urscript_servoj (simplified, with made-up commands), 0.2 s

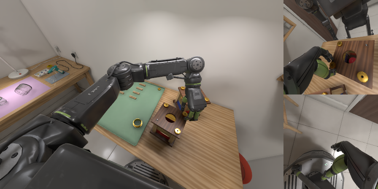R joints -35 14 -5 42 -93 8 -132, -63 -312 445, 37 52 -77, -37 -67 -64, 96, tips 15 -12 123, 21 106 124, 4 106 125, -13 107 122, -28 104 102. L joints 85 0 -82 68 120 -91 -82, 390 -99 1021, 0 0 -100, 87 49 0, 32, tips 15 -23 124, 24 -70 126, 6 -70 126, -10 -41 65, -21 -39 59. Torso joints 456. Base. Head 19 48. Camera 95 24 1424, 63 22 -74, 32 -95 0
right: servoj([-0.6172, 0.2423, -0.0851, 0.7245, -1.6262, 0.1421, -2.3108])
right: rq_move(0)
right: set_thumb([0.015, -0.012, 0.123])
right: set_index([0.021, 0.106, 0.124])
right: set_middle([0.004, 0.106, 0.125])
right: set_ring([-0.013, 0.107, 0.122])
right: set_little([-0.028, 0.104, 0.102])
left: servoj([1.4900, 0.0052, -1.4369, 1.1849, 2.0892, -1.5823, -1.4314])
left: rq_move(171)
left: set_thumb([0.015, -0.023, 0.124])
left: set_index([0.024, -0.070, 0.126])
left: set_middle([0.006, -0.070, 0.126])
left: set_ring([-0.010, -0.041, 0.065])
left: set_little([-0.021, -0.039, 0.059])
set_torso([0.456])
set_base([0.000, 0.000, 0.0000])
set_head([0.3287, 0.8371])

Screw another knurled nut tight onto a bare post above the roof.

left: servoj([1.4821, 0.0047, -1.4398, 1.1805, 2.0830, -1.5799, -1.4384])
left: rq_move(170)
left: set_middle([0.006, -0.071, 0.126])
left: set_ring([-0.010, -0.040, 0.066])
